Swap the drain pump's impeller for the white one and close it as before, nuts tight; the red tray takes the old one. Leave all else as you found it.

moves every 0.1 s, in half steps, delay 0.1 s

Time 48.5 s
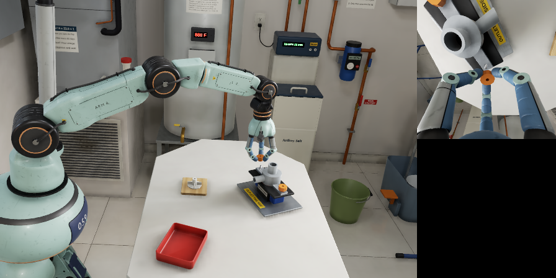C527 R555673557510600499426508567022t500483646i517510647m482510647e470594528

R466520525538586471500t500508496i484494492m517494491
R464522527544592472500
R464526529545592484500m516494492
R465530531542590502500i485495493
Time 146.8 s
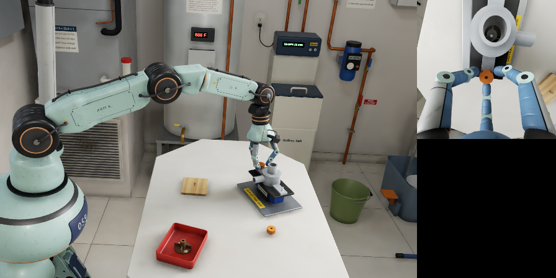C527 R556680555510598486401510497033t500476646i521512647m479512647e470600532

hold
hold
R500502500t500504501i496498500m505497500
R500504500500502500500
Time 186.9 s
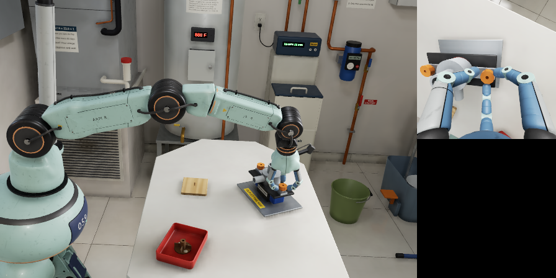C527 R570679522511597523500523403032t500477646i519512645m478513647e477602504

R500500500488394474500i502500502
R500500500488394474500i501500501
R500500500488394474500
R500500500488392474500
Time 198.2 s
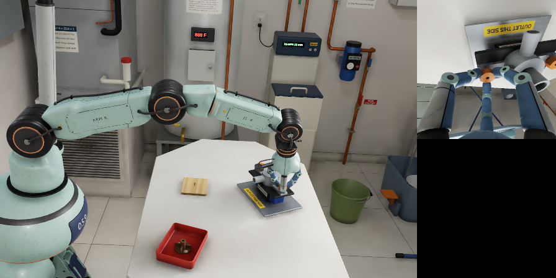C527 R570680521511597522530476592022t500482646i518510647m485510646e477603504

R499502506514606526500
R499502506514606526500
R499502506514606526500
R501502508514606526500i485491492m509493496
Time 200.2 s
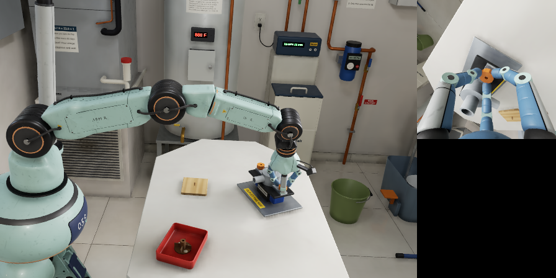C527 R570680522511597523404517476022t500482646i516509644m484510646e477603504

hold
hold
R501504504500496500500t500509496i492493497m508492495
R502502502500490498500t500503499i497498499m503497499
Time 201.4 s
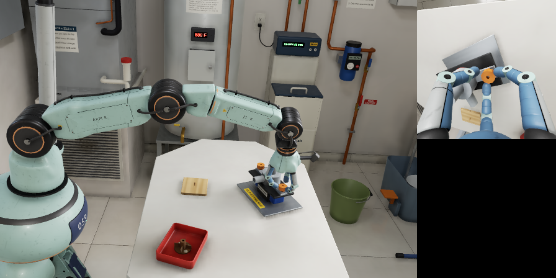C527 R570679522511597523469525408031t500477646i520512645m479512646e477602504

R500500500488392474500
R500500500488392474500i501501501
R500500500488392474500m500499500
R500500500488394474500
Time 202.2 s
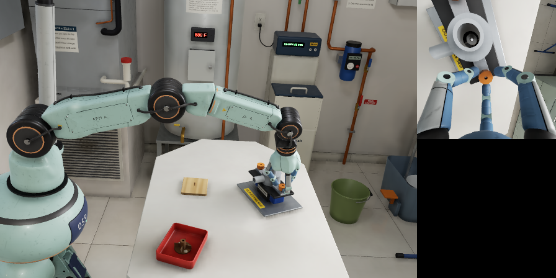C527 R570679522511597523595496468032t500476646i521512646m479512646e477602504

R500500500490394474500
R500500500490394474500
R500500500488392474500
R500500500488392474500
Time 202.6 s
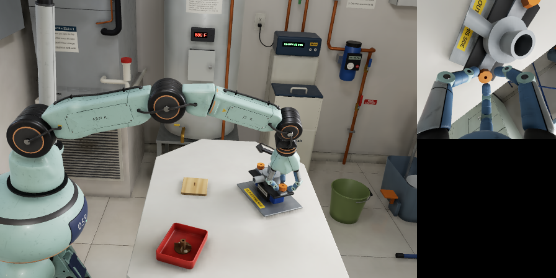C527 R570679522511597523586479547032t500476646i521512646m479512646e477602503

R500500500488394474500
R500500500488394474500
R500500502488394474500
R500500500488394474500
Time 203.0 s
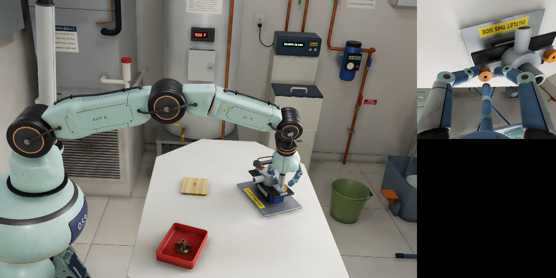C527 R570679522511597523519475595032t500476646i520512646m479512646e477602503

R500500500488394474500
R500502500488394474500
R500504500488394474500
R500504500490402474500
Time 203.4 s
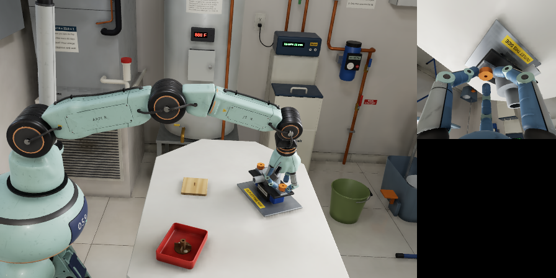C527 R570679522511597523440488579032t500476646i521512646m479512646e477602504

R500502500494438485500
hold
R500502500
hold
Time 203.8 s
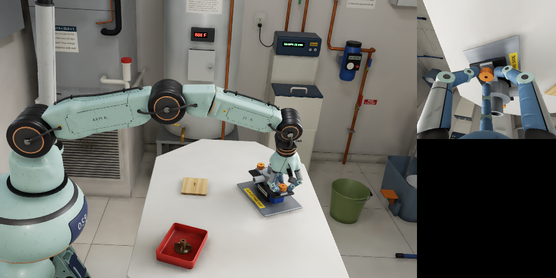C527 R570680522511597523410500543032t500476646i521512646m479512646e477603504

Rt500505500i497498500m504498500
R500502500
R500504500t500505500i497498500m504498500
R500504500500502500500t500499500i497498500m504498500
R500502500500504500500t500499500i501500500m504498500
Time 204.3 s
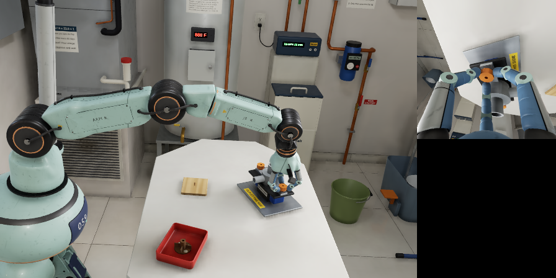C527 R570680522511597523410500543026t500480647i518511646m482510646e477603504

R500502502500508502500t500501500i500499500m501500500
R500502500501514504500t500506498i495497498m505497497
R500502500503530507500t500510497i490494496m509495495
R500500500507548511500t500508497i492495496m507495496
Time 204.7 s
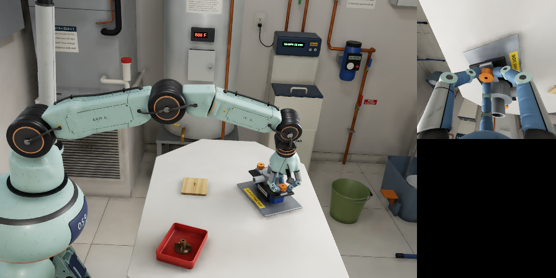C527 R570681522511597523413498549024t500479647i518511646m484510647e477603504

R500500500510574518500t500508497i491495496m508494496
R500500500511594524500
R500500500512602526500
R498502500512604526500t500509496i489495495m509492495
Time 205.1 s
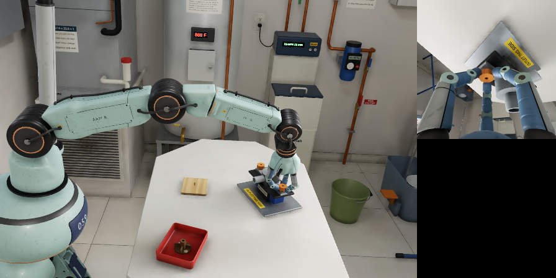C527 R570681522511597523451486586022t500481647i517510646m485510646e477602504

R498502502512606526500t500510496i488494494m510491494
R497502504514606526500t500510496i487492493m512490493
R497500504514606526500
R497502504514606526500
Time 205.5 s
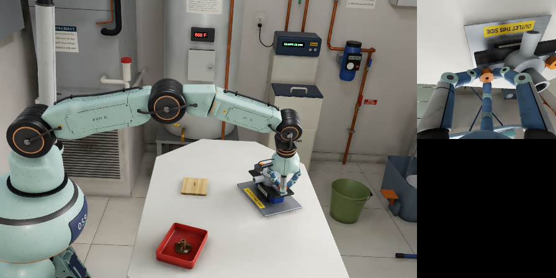C527 R570681521512597522530475592022t500481646i517511646m485510646e477602504

R499502504514606526500m511490493
R499502506514606526500
R499502506514606526500
R499502506514604526500m510491495
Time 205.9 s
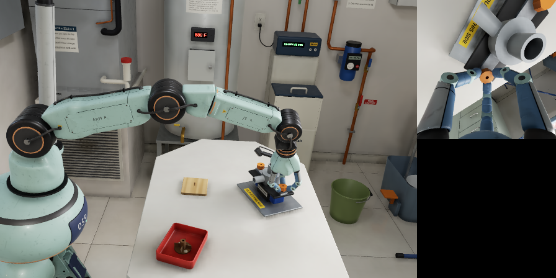C527 R570681521512597522594482529021t500481646i516511646m485509645e477602504

R499502506514606526500
R499502506514606526500
R499504506514606526500t500512495m509493496
R499504506514606526500
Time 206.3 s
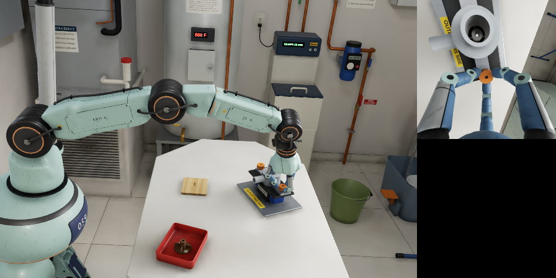C527 R570681521511597522592498460021t500480647i516510646m486509645e477602503

R499502508514606526500
R501502508512606526500
R501504508512606526500t500512494m508492497
R501504506515604524500
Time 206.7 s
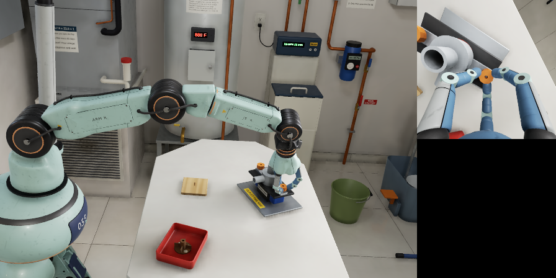C527 R570681521511597522524519405021t500480647i516510645m486509644e477603504

R501504506515606524500
R501504506514606526500
R501506506512606526500i490492495m508490496
R501506506512606526500m509490495
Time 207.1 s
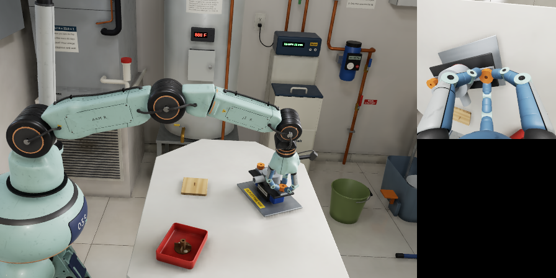C527 R570680521511597523454525415021t500481646i515510645m485510646e477602503

R501506506513606524500
R501506504513598524500
R501506504510562516500i491492496m510489494
hold
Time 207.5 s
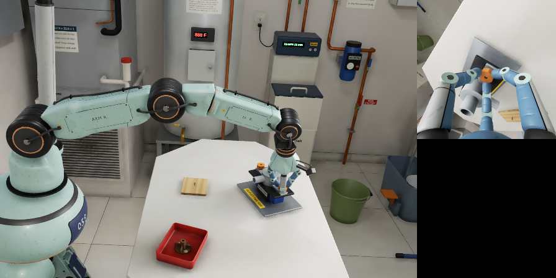C527 R570680521511597522404517476021t500481646i515510644m484510646e477602504

hold
hold
R501504506500496500500t500506498i496496499m505494497
R501502506500490498500t500501500i499500500m501500500
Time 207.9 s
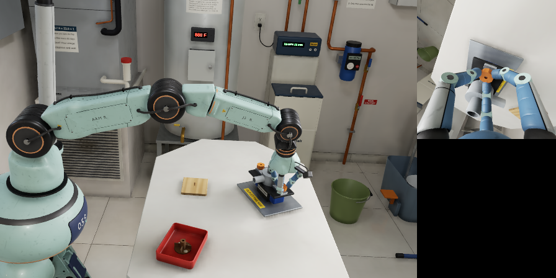C527 R570680521511597523402515485021t500481646i515510644m484510647e477602503

R503500507499476494500t500498500i502501500m498501500
R501498504495456489500t500496500i503501500m496502500
R501498504492428483500
R502498502489404476500m498501500
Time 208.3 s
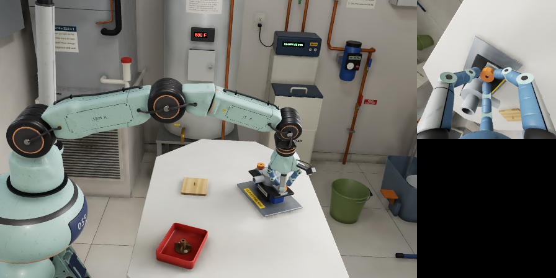C527 R570680522511597523410519461028t500478647i517514645m482511647e477602504

R502500500488394474500
R502500500488392474500i500496500
R500502500488392474500
R500500500490394474500i499499500
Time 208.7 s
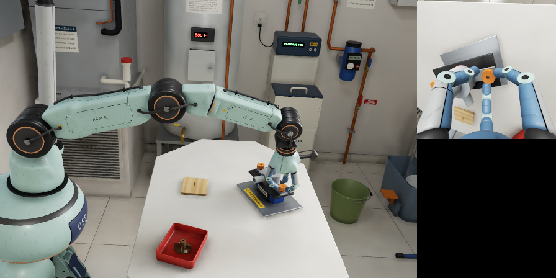C527 R570680522511597523479524405030t500476647i519513645m480512647e477602504

R500498500488392474500i499499499
R500500500488394474500
R500500500488394474500i498499500
R500500500488394474500
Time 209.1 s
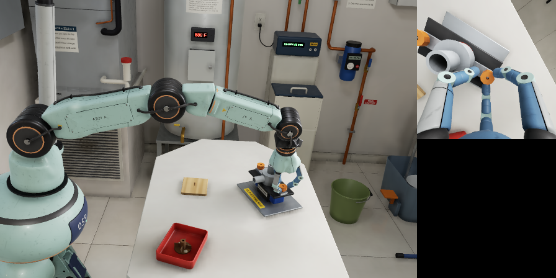C527 R570680522511597523550514414030t500476647i518512644m479511647e477602504

R500502500488394474500
R500502500488392474500
R500500500488392474500
R500500502487394476500m502500499
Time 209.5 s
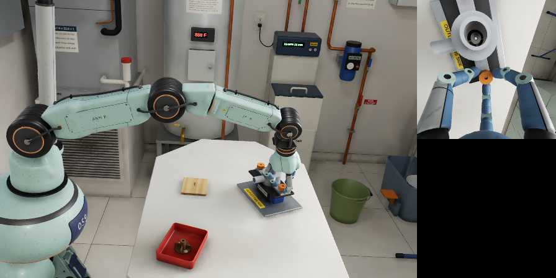C527 R570680522512597523597494477029t500476647i516511645m480512647e477602504

R500500500487394476500i501501501m499501500
R500500500488394474500i502501501
R502500500488394474500
R500500500488394474500t500499500i502501501
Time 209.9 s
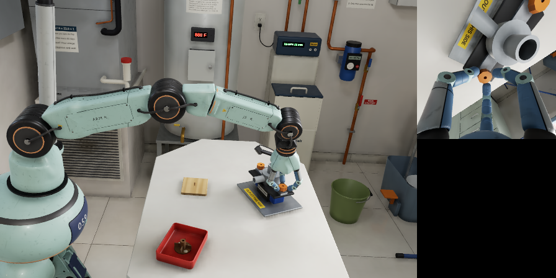C527 R570680522511597523581478555030t500476647i517511645m479512647e477602504

R500502500488394474500i502500501
R500502500488394474500i503500501
R500504500488392474500
R500504500489400476500
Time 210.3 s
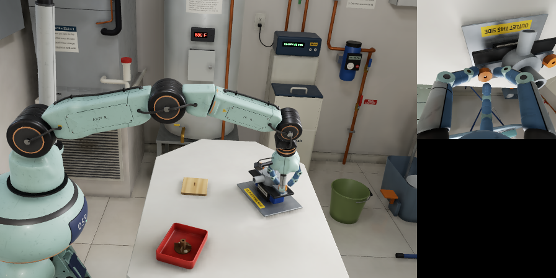C527 R570680522511597523511476596032t500475647i519512646m479513647e477602504

R500502500492438485500
Ri501500500
hold
R500500500500500500500
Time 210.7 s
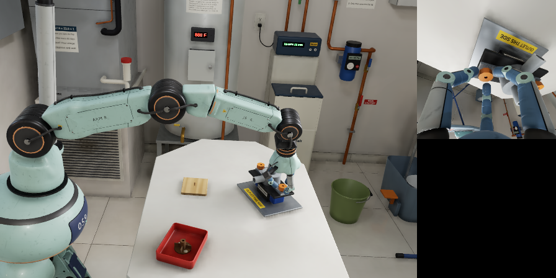C527 R570680522511597523472481594033t500475647i521512646m479513647e477602504

hold
Rt500506500i496498500m505497500
R500502500
R500504500500502500500t500506500i496498500m505497500
Rt500500499i496497500m505496499
R500504502502504500500t500503499i499499500m502498499
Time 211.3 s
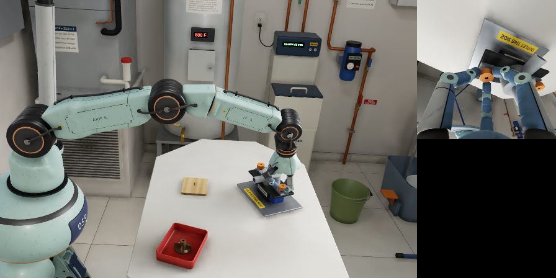C527 R570681522511597523473481594025t500479647i518511647m483510647e477602504

R500504502502508502500t500507497i494496497m507496496
R500502500501514504500t500512496i489494494m511494494
R500502502503530507500t500514494i486492492m514492492
R498502502507548511500
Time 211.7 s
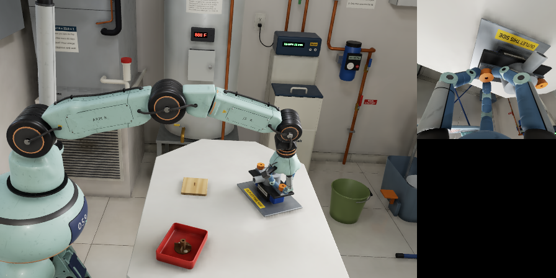C527 R570681522512597523482480596022t500480647i517510646m485510646e477603504

R498502502510570518500t500512495
R497502504511588522500
R497500504513596524500
R495502505514598526500
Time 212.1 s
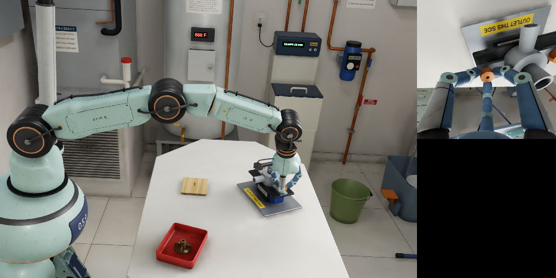C527 R571681521512597522538475589023t500479647i520510647m488509645e477602504

R493502509514600526500
R494500511515600524500
R494498515517602525500m502499499
R495498518517600525500t500513495i488489493
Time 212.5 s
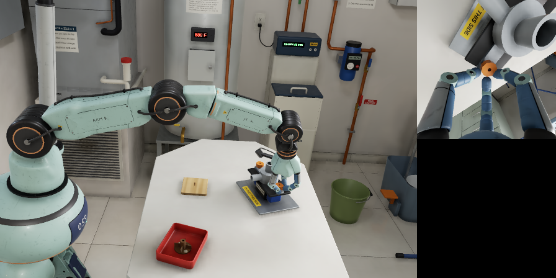C527 R570681520512597521591481537010t500480647i512511645m497502639e477603503

R498498516515600524500m501500501
R500496512515600524500t500508496
R500494512513598522500t500507497i496494497m503500500
R501494510513598522500
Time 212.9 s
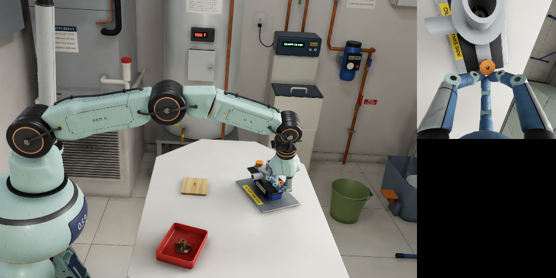C527 R570682521511597523593498464000t500489644i507506642m496501640e477603503

R501492508513600522500i495495498
R503492507513600524500t500505498m504499499
R505492507513598522500t500506498i494496497
R505494505511592520500i493496496
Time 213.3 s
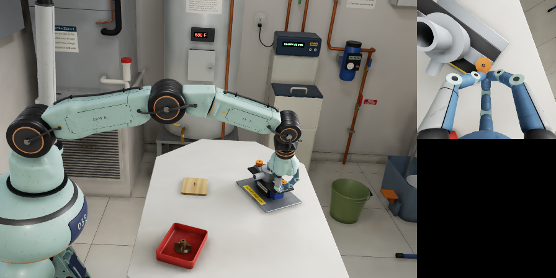C527 R569682522511597522544516411000t500490644i508504643m496501641e477602504

R505494505508560513500t500506497m505498498
Ri492496496m506497497
hold
Ri492495496
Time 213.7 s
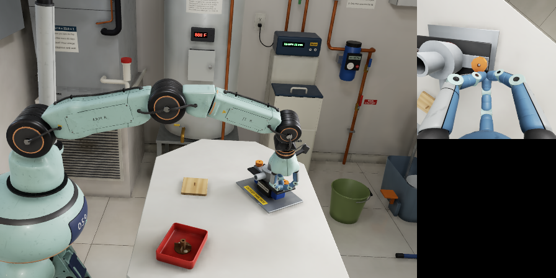C527 R569682522511597523509522403000t500492644i507504643m496502642e477602504

Rt500502499i497498498m501499500
R500500500500500500500t500498501i502501501m497502503
Rt500498501
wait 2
Ri499500500
Rt500503499i496498498m504498498
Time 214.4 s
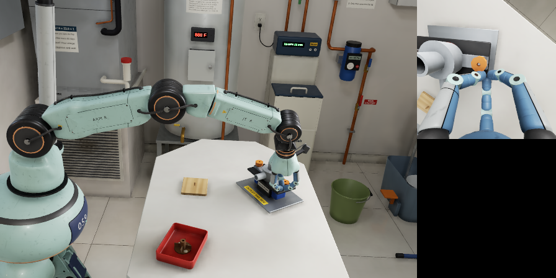C527 R569681522511597523509522403002t500491645i508505644m493504645e477602504

Rt500507497i491495495m508495495
Rt500508497i490494495m509494494
Rt500502499i497498499m503498498
Rt500500502i501501503m500500502
Rt500501502
Ri499500502m501499502
Rt500505500i497498500m503498500
R500496500i496498500
